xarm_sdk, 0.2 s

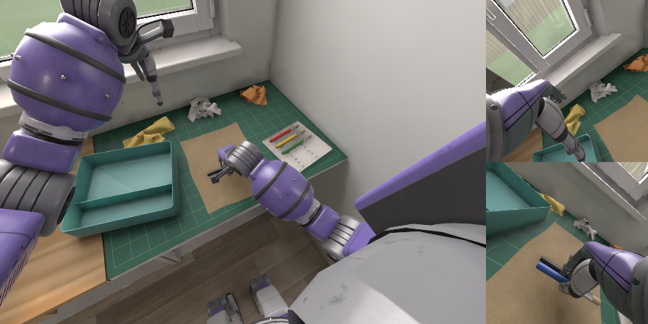R 425 -113 43, 0 0 -100, 100 4 0, 11, tips 15 33 124, 24 59 125, 7 59 125, -10 42 56. L 582 11 306, 0 0 -100, -100 0 0, 96, tips 15 12 123, 21 -106 124, 4 -106 125, -13 -107 122. Base. Head -23 56. Camera 94 -28 601, 51 -22 -83, -40 -92 0
right.set_servo_cartesian([425.0, -113.3, 43.4, 179.9, 0.2, 92.4])
right.set_gripper_position(96)
right.move_thumb(15.2, 33.5, 124.3)
right.move_index(23.9, 59.1, 125.5)
right.move_middle(6.8, 59.5, 125.0)
right.move_ring(-10.1, 42.2, 56.0)
left.set_servo_cartesian([581.6, 11.3, 306.4, -179.9, -0.2, -90.0])
left.set_gripper_position(850)
left.move_thumb(15.0, 12.0, 123.1)
left.move_index(21.1, -105.7, 124.2)
left.move_middle(4.0, -106.2, 125.3)
left.move_ring(-12.6, -106.9, 121.5)
base.move(0.0, 0.0, 0.0)
head.move(-23.4, 56.3)

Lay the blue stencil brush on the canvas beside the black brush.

right.set_servo_cartesian([424.9, -111.1, 30.4, 179.8, 0.2, 92.4])
right.set_gripper_position(0)
right.move_thumb(16.1, 44.5, 120.4)
right.move_index(22.7, 53.0, 123.6)
right.move_middle(6.3, 53.8, 122.7)
left.set_servo_cartesian([581.5, 11.1, 306.4, -179.9, -0.2, -90.0])
